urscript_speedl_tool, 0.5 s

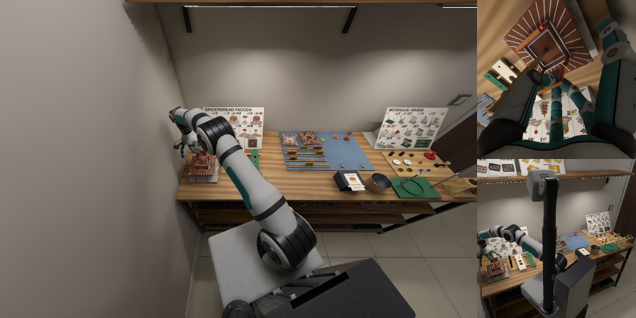R -251 736 644, 20 98 -8, 0 8 100, 4, tips 0 -9 146, 89 -29 145, 6 8 146, -6 8 147, -89 -29 145. Base. Camera 1761, 0 79 62, 100 0 0

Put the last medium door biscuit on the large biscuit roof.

speedl(in_tool([0.004, 0.001, 0.009, 0.00, 0.00, 0.00]), a=5)
rq_move(255)
set_thumb([0.000, 0.000, 0.000])
set_index([0.000, 0.000, 0.000])
set_middle([0.000, 0.000, 0.000])
set_ring([0.000, 0.000, 0.000])
set_little([0.000, 0.000, 0.000])
set_base([0.000, 0.000, 0.000])
